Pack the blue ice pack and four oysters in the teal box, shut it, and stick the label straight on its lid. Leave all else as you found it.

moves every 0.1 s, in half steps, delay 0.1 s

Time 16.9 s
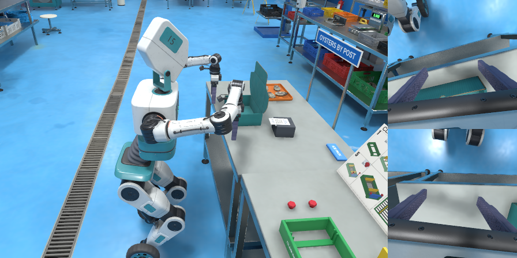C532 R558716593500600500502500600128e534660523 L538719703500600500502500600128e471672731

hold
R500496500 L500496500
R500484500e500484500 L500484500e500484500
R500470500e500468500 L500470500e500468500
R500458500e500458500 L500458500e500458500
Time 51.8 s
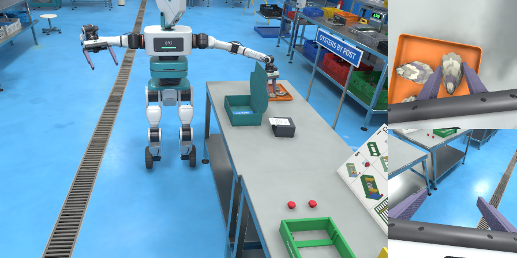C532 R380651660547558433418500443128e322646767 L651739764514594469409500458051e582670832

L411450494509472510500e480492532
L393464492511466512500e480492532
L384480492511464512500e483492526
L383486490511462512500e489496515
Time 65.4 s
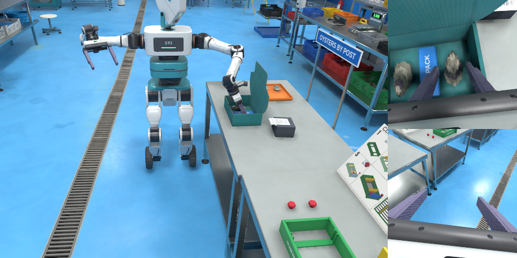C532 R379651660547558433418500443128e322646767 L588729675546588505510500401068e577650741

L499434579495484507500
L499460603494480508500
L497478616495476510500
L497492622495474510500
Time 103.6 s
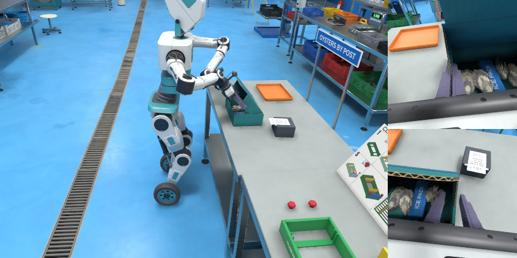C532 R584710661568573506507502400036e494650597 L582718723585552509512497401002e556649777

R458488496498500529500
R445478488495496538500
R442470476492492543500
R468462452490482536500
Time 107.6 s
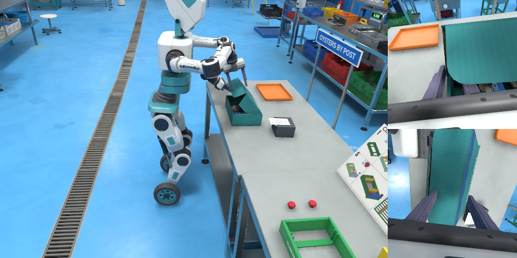C532 R577691686534594502594466507078e527634615 L582718723584553509513497401034e556649777

L496500499
Re500500500 L473500497498502511500e499476496
L450500497496504525500e499466504
L441498502498504529500e502476518
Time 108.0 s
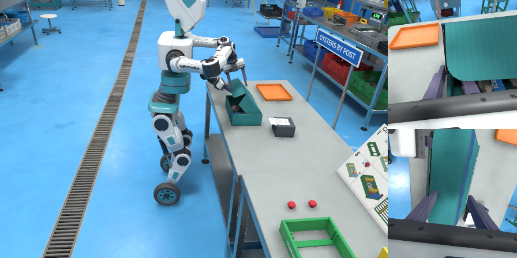C532 R577691686533594502594467507078e527634615 L580718723583556509512497401034e556647776

L449498516498504529500
L473492550499504526500
L500488583500502523500
L521486599502502523500
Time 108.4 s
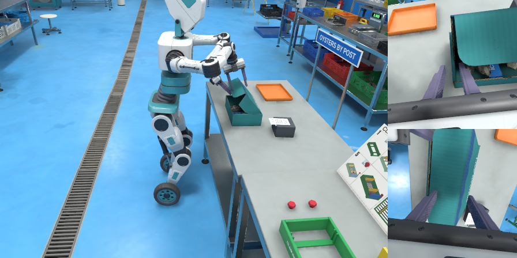C532 R577691686533594502594466507078e527634615 L569717728570572505509498400034e557642786

R500502500 L537486597500504523500
L564492572498504524500
L592498543496502525500
L608502523494502524500
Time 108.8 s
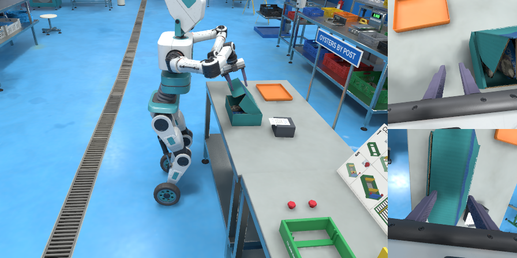C532 R577691686534594502594466507078e526634615 L578714747556583503507499400034e553637816

L611502517494502524500
L610502516496502523500
L608504510495502521540
L599508492493504517540
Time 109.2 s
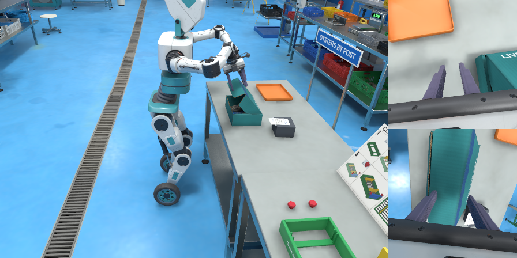C532 R577691686534594502594466507078e526634615 L605714752537593498506495400034e552640821

L585514469495504515540
L553522436495502510540
L524528406495502504540
L508530393496502499530
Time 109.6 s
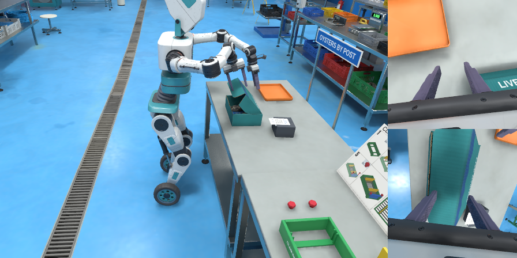C532 R577691686533594502594466507078e527634615 L620718743527596493505491401076e557646804

L505530390
L503530390497502499500
L502528395496502499500
L497524414496500501500
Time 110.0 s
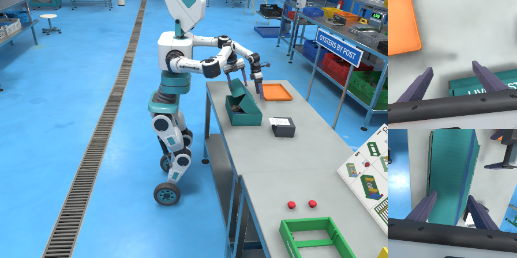C532 R577691686533594502594466507078e527634615 L621723722527596490504489401100e557650788

L490520436497500503500
L483516459498502505500
L477514477498500507500
L474512486498500507500
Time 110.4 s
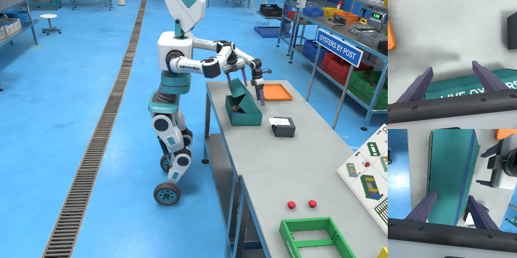C532 R577691686533594502594466507078e527634615 L619728708524596488504487401100e555654773

R502504499 L473510491498500507500
R504518501 L483506495500500506500
R506532500
R506540500
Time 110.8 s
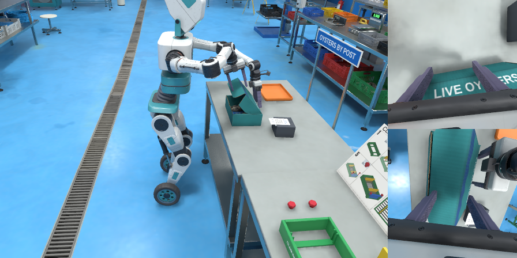C532 R577692686533594502594466507078e527635615 L614730706519597487505486401100e554655772

R506542500
R504542501
R502542499 L500500500
R502544499
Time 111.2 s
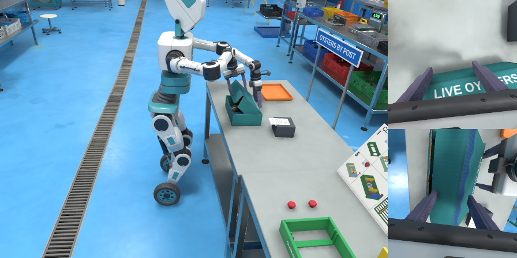C532 R578702686533594502594467507078e528640614 L614730706518597488505486401100e554655771

R502542499
R498542501
R497542499
R496542499500500500500
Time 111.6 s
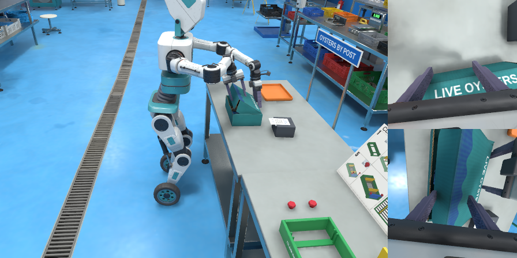C532 R577710686533594502594467507078e528644614 L614730706518597488505486401100e554655772

R496538499499500504500e502506499
R489534500499500515500
R483538500498500529500
R480544499497500537500
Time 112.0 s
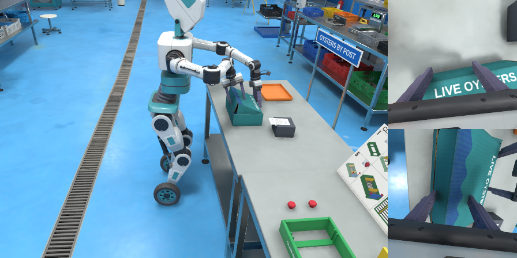C532 R576714685530595502595470507081e529643615 L614729706519597487505486401100e554655772

R478550499498500541500
R476558498497500544500
R476566498497498546500
R474576499497498539500
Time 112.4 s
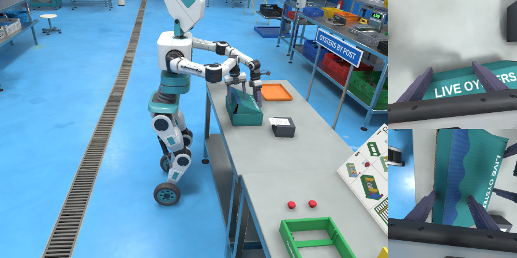C532 R576713686517598501598483506080e531643618 L614729706519597487505486401100e554655771

R504506499501500497500 L504506499501500502500
hold
hold
hold
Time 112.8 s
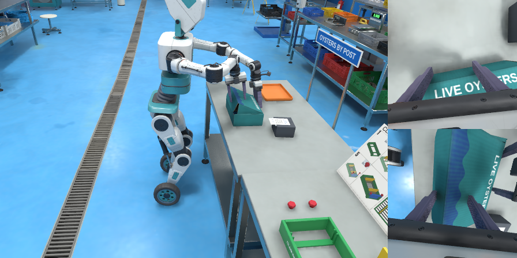C532 R577713685519598501598481506078e531643617 L615730706519597488505486401100e554655771

R503502501
hold
hold
hold
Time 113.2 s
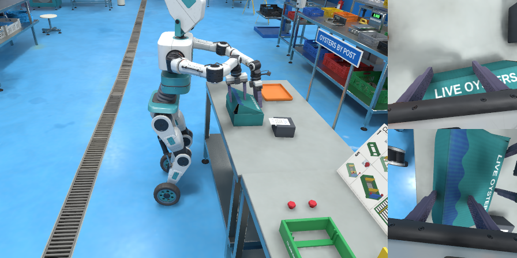C532 R576713685516599501599484506079e532643618 L615730706519597488506487401100e554655771

hold
R503504501500500500500
R503500501499500498500
R504494501501498496500
R504490501501498496500
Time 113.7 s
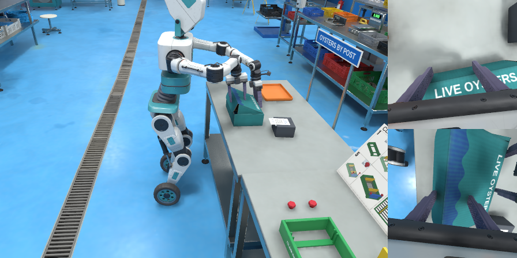C532 R576713685516599500599484506079e532643618 L615730706519597488506486401100e554655771

R506488500502498493500
R507488502501498491500
R509486501501498491500
R509486501501498491500
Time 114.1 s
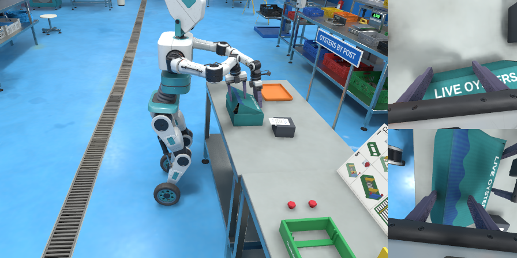C532 R577710686520598501598480508079e530642617 L615730706519597488506486401100e554655771

R509488501501500491500
R513490500500500489500
R515490501502500487500
R517490500502500487500
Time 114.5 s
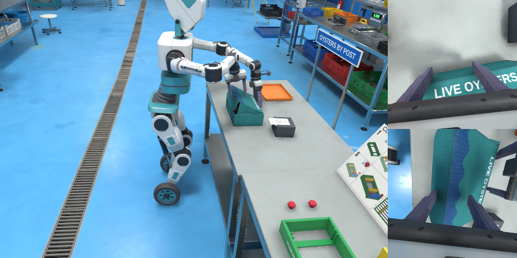C532 R578708686526597502596474508079e529641616 L615730706519597488506486401100e554655771

R517496500500500489500
R513504502
R511510500501500496500
R509512501
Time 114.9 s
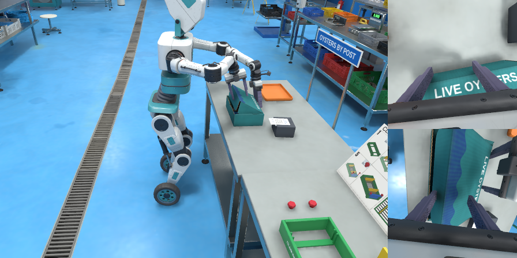C532 R580707686530595502595470508079e529641616 L615730706519597488506486401100e554655771

hold
R506504500
hold
hold
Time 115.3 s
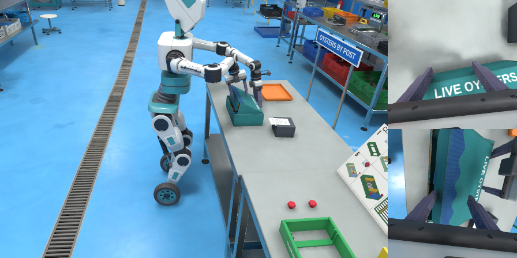C532 R580709686531595502595469508079e529642616 L615730706519597488506486401100e554655771

hold
R504506501
R504510499
R501512497
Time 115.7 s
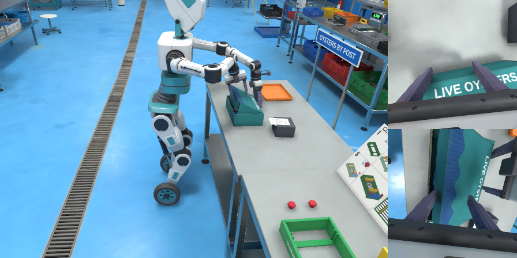C532 R580709686531595502595469508079e529642616 L615730706519597488506486401100e554655771

R501512497
R499512498
R499512498
R501512497
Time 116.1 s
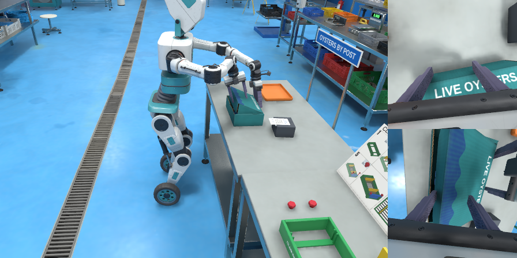C532 R579712686531595503595469508078e529643615 L615730706519597488506486401100e554655771

R501512497
R501512497
R501512497
R501512497
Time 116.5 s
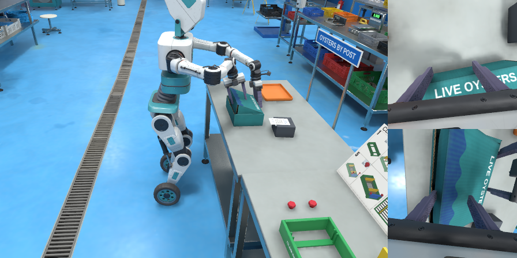C532 R578714685531595503595469508078e528645615 L615730706519597488506486401100e554655771

R499512498500500500500
R497512499499500503500
R497512499499500504500
R497512499500500506500
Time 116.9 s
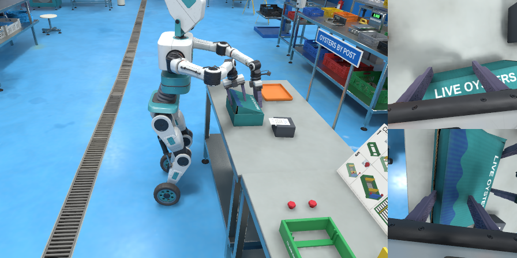C532 R577716685529596502595471508078e528645615 L615730706519597488506486401100e554655771

R495512498498500511500
R492518496497500520500
R490518497497500527500
R490516497498500529500e524498525
